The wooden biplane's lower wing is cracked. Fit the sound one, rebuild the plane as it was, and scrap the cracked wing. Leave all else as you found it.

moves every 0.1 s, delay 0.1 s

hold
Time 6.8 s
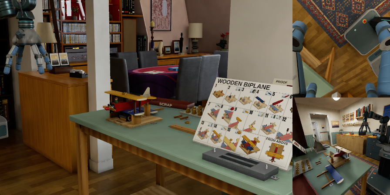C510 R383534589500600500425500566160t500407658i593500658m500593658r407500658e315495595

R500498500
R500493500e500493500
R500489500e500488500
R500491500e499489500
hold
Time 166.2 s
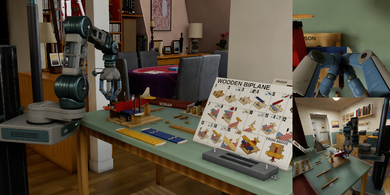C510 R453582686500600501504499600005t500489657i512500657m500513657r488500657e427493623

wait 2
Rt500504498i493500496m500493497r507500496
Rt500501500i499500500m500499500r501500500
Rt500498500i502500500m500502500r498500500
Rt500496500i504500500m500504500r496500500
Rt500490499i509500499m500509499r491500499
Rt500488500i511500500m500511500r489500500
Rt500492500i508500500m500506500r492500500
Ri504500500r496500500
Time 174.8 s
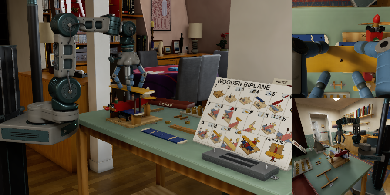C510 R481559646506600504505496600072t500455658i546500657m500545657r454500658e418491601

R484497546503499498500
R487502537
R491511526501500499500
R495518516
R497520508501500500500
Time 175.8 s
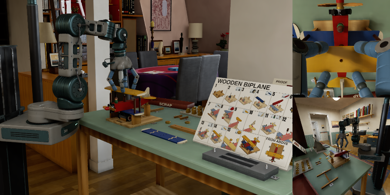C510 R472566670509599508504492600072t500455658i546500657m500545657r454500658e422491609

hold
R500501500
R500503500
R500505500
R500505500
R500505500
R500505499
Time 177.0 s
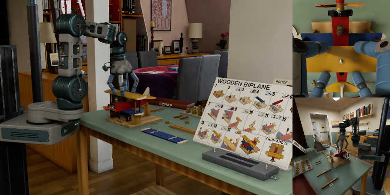C510 R472571670509599508504492600072t500455658i546500657m500545657r454500658e422491609

R500501500499500502500
hold
R501500501499500501500
R501500501498500501500
R501501501498500502500
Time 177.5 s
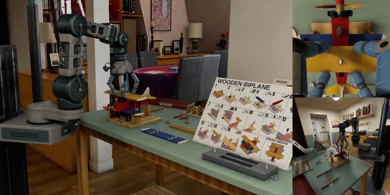C510 R472572670508599507504493600072t500455658i546500657m500545657r454500658e424491610

hold
R500500500499500501500
R500500500499500501500
R501501501498500502500
hold
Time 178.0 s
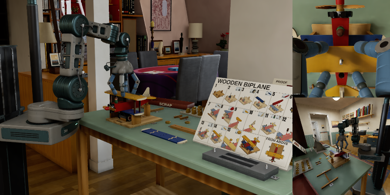C510 R472572670505600504504496600072t500455658i546500657m500545657r454500658e425491613

R501500501499500501500
R500500500499500501500
R500501500498500501500
R500501501498500501500
R501501501499500502500
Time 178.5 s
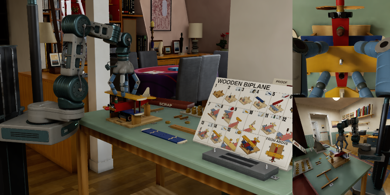C510 R472572670502600501504499600072t500455658i546500657m500545657r454500658e427492615

R501501501499500501500
R500502500
R500503500
R500500500
hold
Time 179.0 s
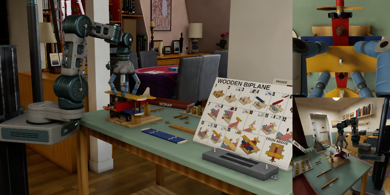C510 R473572671501600500504500600072t500455657i546500657m500545657r454500658e428492616

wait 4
Rt500510498r515500496
Rt500506499i494500499m500494499r510500498
Rt500498500i502500500m500502500r500500499
Rt500492500i507500501m500507501r493500500
Rt500491500i508500501m500509501r492500500
Rt500492500i508500500r492500500
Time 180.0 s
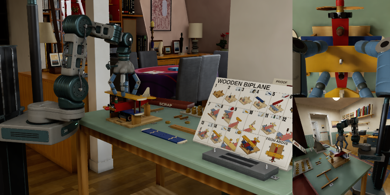C510 R473572671501600500505500600075t500453657i547500657m500547657r453500657e428492616

Rt500497500i503500500m500503500r496500500
hold
R500498500t500501500
R500491500
R501483500
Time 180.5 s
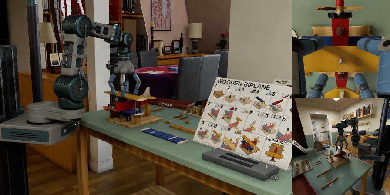C510 R473572671501600500504500600088t500446658i554500657m500553658r446500657e428492616

R507477499
R512475499t500506500i494500500m500494500r506500500
R513483500500495500500t500512500i488500500m500488500r512500500
R512493500500490500500t500512500i488500500m500488500r512500500
R517501499500486500500t500512500i488500500m500487500r512500500
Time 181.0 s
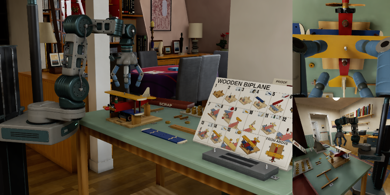C510 R477562671501600500500500600073t500454658i547500658m500546658r453500658e428492616

R524504499500482500500t500512500i488500500m500487500r512500500
R530506498500481500500t500512500i488500500m500487500r512500500
R532508499500481500500t500502499i498500499m500497499r502500499
R532509499500481500500t500505499i493500498m500493498r507500498
R531510499500480499500t500504500i495500500m500496500r505500500
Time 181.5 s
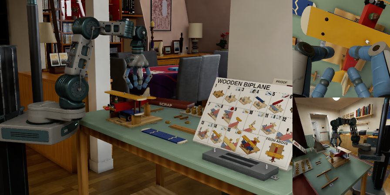C510 R491564670500600500468500595045t500468657i533500657m500532657r467500657e436494622

R530512498500480499500t500504500i496500500r504500500
R528513499500481499500i497500501r503500501
R524513499500484499500t500503499i497500499m500496498r503500499
R520513500500487499500t500500501i499500501m500500499r501500501
R522519499500488499500t500502499i496500498m500495498r504500498
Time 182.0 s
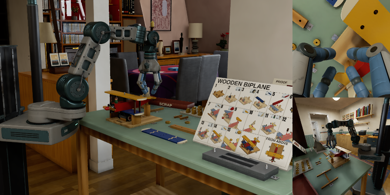C510 R505571670500600500438500579034t500473657i527500657m500526657r473500657e446499627

R527527499500487500500t500499501i500500501m500502501r500500501
R530537499500485500500
R531543499500484499500i502500501
R529546498500483499500
R527545498500484499500
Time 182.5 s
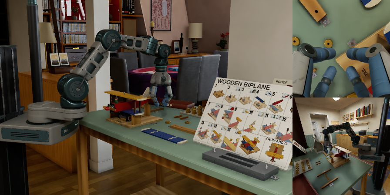C510 R520588669499600500420500560036t500473658i527500658m500527657r473500658e458507632

R520536499501488499500
R513523500501493499500
R506510500500497499500
R502503500500499499500
hold
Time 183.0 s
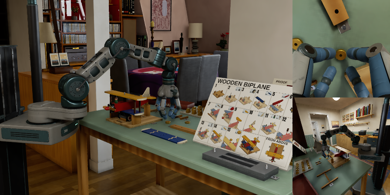C510 R528602669500600500411500546036t500473658i528500658m500527657r473500658e467516636

hold
hold
R500506500t500506500i495500500m500495500r506500500
R500512500
R500516500i495500500
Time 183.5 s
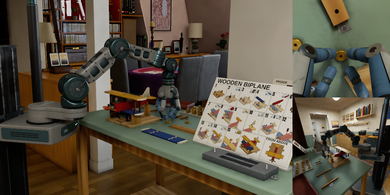C510 R528603669500600500411500546031t500475658i526500658m500526657r475500658e467516636

R500515500t500503499i496500499m500497499r504500498
R500511500t500501500i498500500m500498500r501500500
R500506500
Rt500499500
Rr499500500
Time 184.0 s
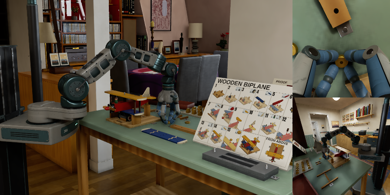C510 R528609669500600500411500546023t500479657i521500657m500521657r479500657e469518636

Rt500505500i495500500m500495500r505500500
Rt500505500
R500502500t500502500i499500500m500500501r502500500
Rt500502498i495500497m500495497r504500497
Rt500505497i491500495m500491495r509500495
Rt500508495i487500493m500487493r512500493
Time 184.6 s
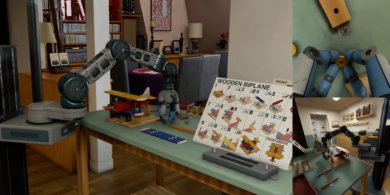C510 R528608669500600500411500546021t500480658i520500658m500520658r480500658e469518636

Rt500507496i488500494m500488494
Rr511500495
Ri489500495m500489495
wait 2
R500493500
R499483500
R497469500
